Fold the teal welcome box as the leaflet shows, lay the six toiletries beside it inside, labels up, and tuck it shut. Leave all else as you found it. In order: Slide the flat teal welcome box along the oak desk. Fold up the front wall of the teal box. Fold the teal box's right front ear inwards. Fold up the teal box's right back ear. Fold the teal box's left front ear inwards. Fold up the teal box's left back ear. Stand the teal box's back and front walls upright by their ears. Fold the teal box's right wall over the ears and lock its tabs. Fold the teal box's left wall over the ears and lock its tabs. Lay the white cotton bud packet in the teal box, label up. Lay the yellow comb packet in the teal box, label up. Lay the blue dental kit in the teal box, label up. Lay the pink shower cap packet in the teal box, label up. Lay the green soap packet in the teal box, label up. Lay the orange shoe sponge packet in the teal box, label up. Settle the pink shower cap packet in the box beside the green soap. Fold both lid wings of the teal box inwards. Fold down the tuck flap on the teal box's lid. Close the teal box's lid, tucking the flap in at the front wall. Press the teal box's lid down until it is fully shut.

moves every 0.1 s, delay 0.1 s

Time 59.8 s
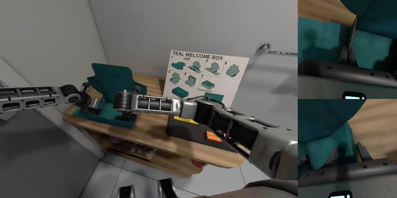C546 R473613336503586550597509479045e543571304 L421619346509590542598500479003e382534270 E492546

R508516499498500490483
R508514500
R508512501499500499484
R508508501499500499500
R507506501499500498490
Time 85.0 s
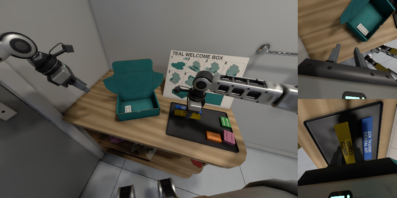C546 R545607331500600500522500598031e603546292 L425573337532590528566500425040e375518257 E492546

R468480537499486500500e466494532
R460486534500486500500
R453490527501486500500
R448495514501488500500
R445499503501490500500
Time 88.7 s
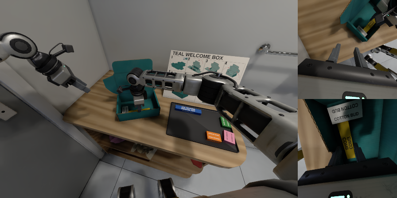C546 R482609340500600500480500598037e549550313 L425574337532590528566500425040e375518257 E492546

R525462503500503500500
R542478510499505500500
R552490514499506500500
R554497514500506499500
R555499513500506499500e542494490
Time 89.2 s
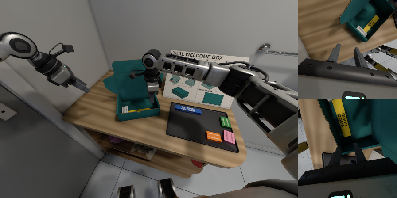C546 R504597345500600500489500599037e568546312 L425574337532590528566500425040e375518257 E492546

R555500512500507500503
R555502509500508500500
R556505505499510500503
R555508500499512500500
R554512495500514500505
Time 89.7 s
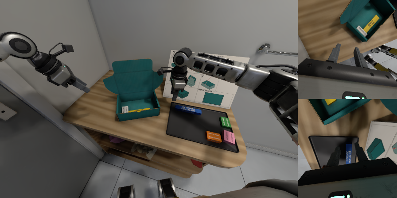C546 R535599349500600500507500600043e590545303 L425573337532590528566500425040e375518257 E492546

R553515489500515499500
R549515487500515499500
R529510491500509500500
R509503497500503500500
R500500500
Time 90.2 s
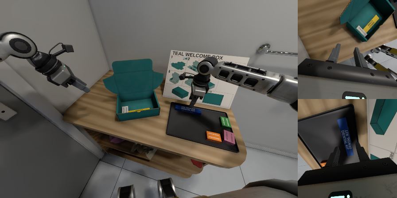C546 R555604344500600500527500596048e604545292 L425573337532590528566500425040e375518257 E492546

hold
R500503500
R500519499e498503501
R499535499500499500500
R499535499
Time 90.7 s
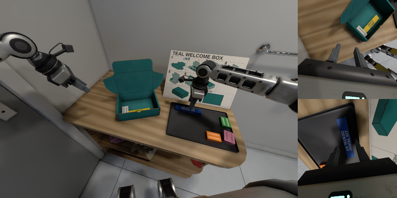C546 R554613344500600500526500597048e603547292 L425574337532590528566500425040e375518257 E492546

R500526499
R500513500
R500504500500500500472
hold
hold
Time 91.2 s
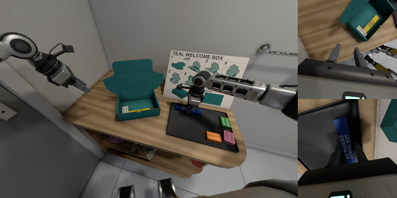C546 R554620344500600500526500597027e602550292 L425574337532591528566500425040e375518257 E492546

hold
R500496500
R500479501
R497462502500499500504
R486457504500495500500
R473462507500491500500
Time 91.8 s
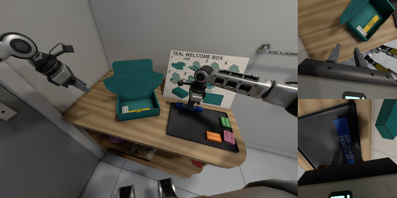C546 R553609345500600500524500597027e602546293 L425574337532591528566500425040e375518257 E492546

R460473512500487500500
R450483514500485500500e465494529
R445490511500485500500
R444493507500487500500
R443496503500490500500
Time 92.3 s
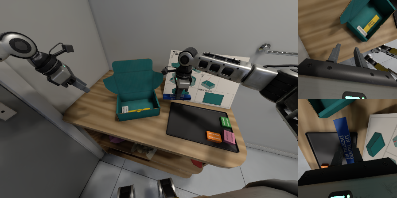C546 R528597350500600500499500600027e582544307 L425573337532591528566500425040e376518257 E492546

R443498501500492500500
R443499499501493500500
R443500497501494500500
R443500497500494501500e452497507
R447500497500495501500e453495504
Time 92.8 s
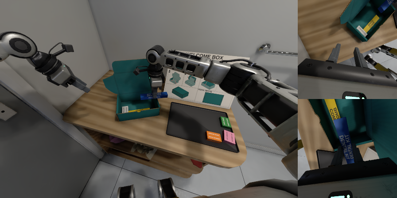C546 R496596350501600499484501599027e555544314 L425573337532591528566500425040e375518257 E492546

R468500498501497500500
R490500499
R500499501500500501500
hold
hold
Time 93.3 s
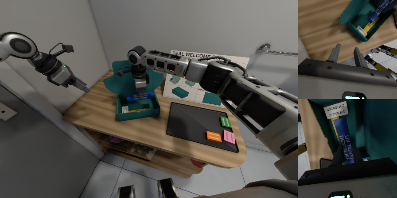C546 R484596349500600500480500598027e548543315 L425573337532591528566500425040e375518257 E492546

R500521501
R500540503
R500543503
R499537503
R499531501
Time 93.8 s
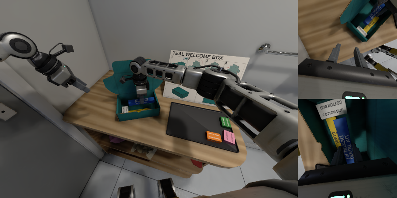C546 R485611350500600499480501598027e545551313 L425574337532591528566500425040e375518257 E492546

R500523499
R500513493
R499505488
R499500491
R500500496500500500510
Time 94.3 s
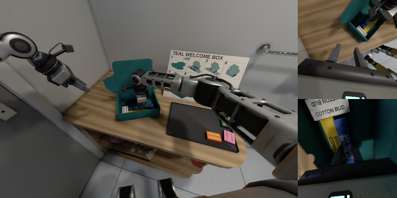C546 R484620347500600500480500598027e546555311 L425573337532590528566500425040e375518257 E492546

R501500499500500500506
hold
R500500500
hold
hold
R500480500
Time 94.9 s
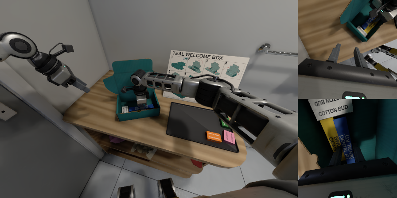C546 R484619346500600500480500598033e546555311 L425574337532591528566500425040e376518257 E492546

R501460499e509479506
R509450498500504501500
R520453497501511501500
R536469501503520502500
R550487506504528503500
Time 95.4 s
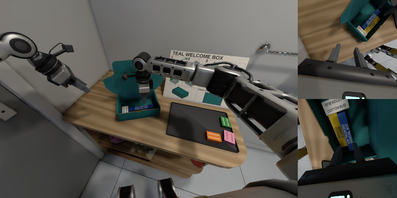C546 R496597347498600504503496600033e559546314 L425573337532590528566500425040e376518257 E492546

R557497508504532503500
R558498507504533503500e552499484
R557499503504533503500e550498480
R556501497504533503505e548498476
R556502489504532503500e548500470
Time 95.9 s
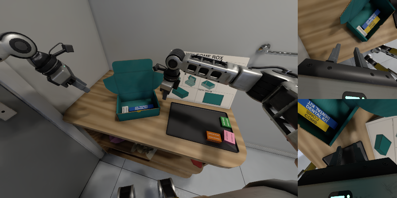C546 R525597348497599514557491582038e588546304 L425573337532590528566500425040e375518257 E492546

R556503482504532503505e548499464
R553505475504531503500
R551506469504530503506
R549506466504529503500
R549506465504529503505
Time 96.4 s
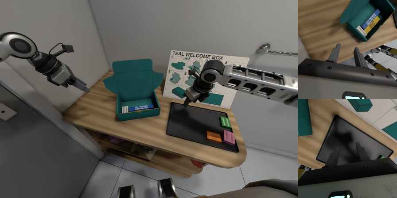C546 R554599334501597523593491536049e613543281 L425574337532590528566500425040e375518257 E492546

R549507465503529503500
R549507465503528503506
R549507464504528502500
R549507464504529503505
R549506464503529503500
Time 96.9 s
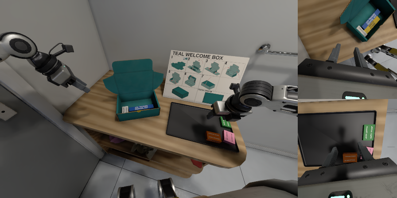C546 R584603313510596528597497475065e625528251 L425574337532590528566500425040e375518257 E492546

R546506466503527503500e499472453
R528504479502516501500
R509501494
hold
R500500501500500500500
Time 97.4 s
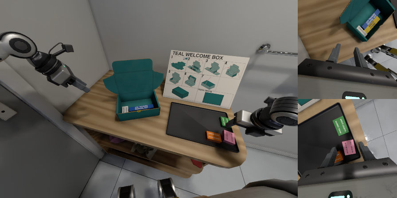C546 R594604305514595528590500457065e625520237 L425573337532591528566500425040e376518257 E492546

hold
hold
R499519500
R499536499
R499536499
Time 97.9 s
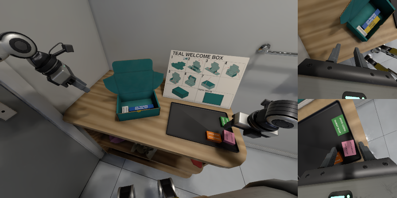C546 R594612305514595528590500457065e625523242 L425573337532591528566500425040e376518257 E492546

R500526499500499500500
R500513499
R500504500500500500472
hold
hold
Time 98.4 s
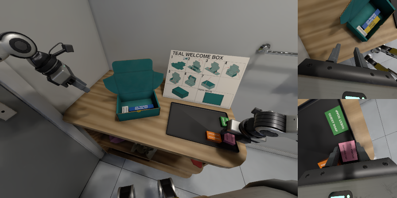C546 R594620305513595528590500457044e625526245 L425573337532591528566500425040e376518257 E492546

hold
R500496500
R499478500
R497460503
R485458511500497500500
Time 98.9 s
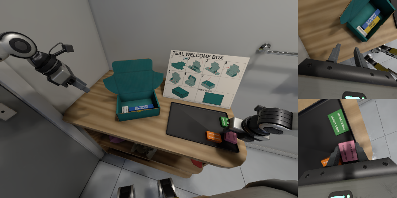C546 R593608306513595528591500458044e625522241 L425573337532590528566500425040e376518257 E492546

R471467521499494500500
R460480530499492500500
R453491535500491500500
R450495537500491500500
R450495537501491500500e481530558
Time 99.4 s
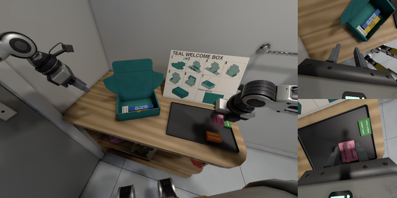C546 R571600321509595529596499471044e622535262 L425573337532591528566500425040e375518257 E492546

R450496536501491500500
R451495536500491500500
R451496535500491501500
R450496535501491501500
R449496534501490500500
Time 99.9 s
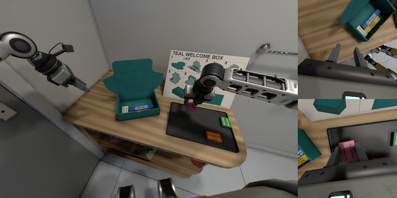C546 R541597343503595530599500490044e605547290 L425573337532591528566500425040e375518257 E492546

R447496532500490500500e457505538
R446497528500490500500e455502534
R444498525501490500500e453502529
R443499522501490501500e453502524
R442500520501490501500e450500521
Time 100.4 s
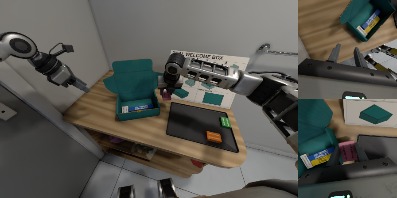C546 R513596356498595530600500507044e579549308 L425574337532591528566500425040e376518257 E492546

R441501518500490500500
R445501516500491500500
R467501509501494501500
R490500503
hold
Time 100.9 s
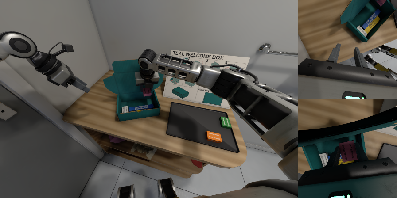C546 R491596362494595530598500520044e558548313 L425573337532591528566500425040e375518257 E492546

hold
hold
hold
R500521502
R499540504
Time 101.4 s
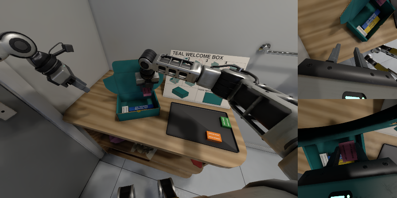C546 R491599363494595530598500520044e558550313 L425573337532590528566500425040e375518257 E492546

R499544503
R500537503
R500530501e497510496
R500524500
R500513500
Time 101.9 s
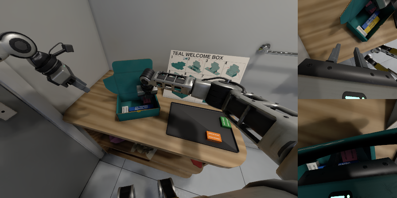C546 R491619364494595530598500520044e556558310 L425573337532590528566500425040e376518257 E492546

R500504500500500500510
R500501500500500500506
hold
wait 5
R501499500
hold
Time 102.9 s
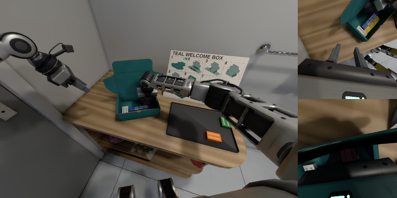C546 R491620364494595530598500520050e556559310 L425574337532591528566500425040e375518257 E492546

R500499500
hold
hold
R500480498
R502459495
R509450489500501500500
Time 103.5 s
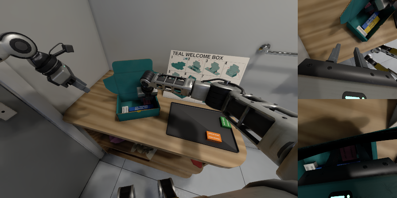C546 R491614363494595530598500520050e558555311 L425574337532591528566500425040e376518257 E492546

R519453484499503500500e526480502
R537469484499506500500e539485496
R553486486499509500500
R561496486498510500500
R562499486498510500503
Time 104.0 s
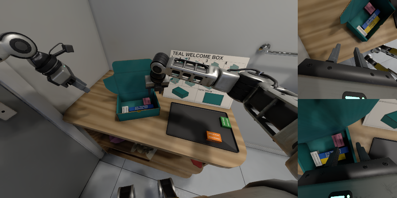C546 R513596355497595530600501508050e580549307 L425573337532590528566500425040e375518257 E492546

R561502484498510499500
R561503482499509499504
R560505480499508500500e545492465
R559506478499508500500e542488462
R557507477499508500500
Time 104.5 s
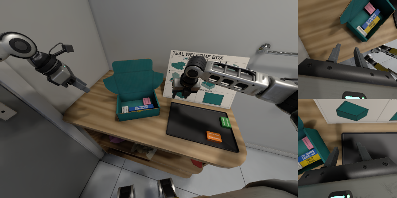C546 R544598346502596529600501493054e606546289 L425573337532590528566500425040e375518257 E492546

R557507477499508500504
R557507477498508500500
R557507476498508500500
R557507476499507500500
R556507476499507500504
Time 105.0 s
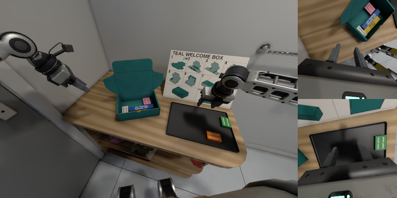C546 R576601333505596526597501478058e622536264 L425573337532590528566500425040e375518257 E492546

R557507477499508499500
R553507479499507499500
R532504487500504500500
R511501495
hold
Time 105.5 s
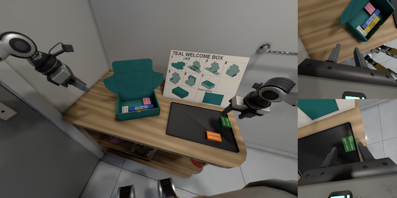C546 R600604323508597525594500467062e625527249 L425573337532590528566500425040e375518257 E492546

hold
R498519500500497500500
R498537500500495500500
R499536500499496500500
R499525500
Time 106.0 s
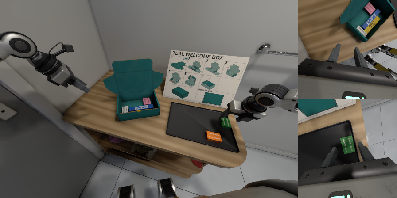C546 R599616323507597524596500472062e624530252 L425573337532591528566500425040e375518257 E492546

R499513499
R500505499500500500472
hold
hold
hold
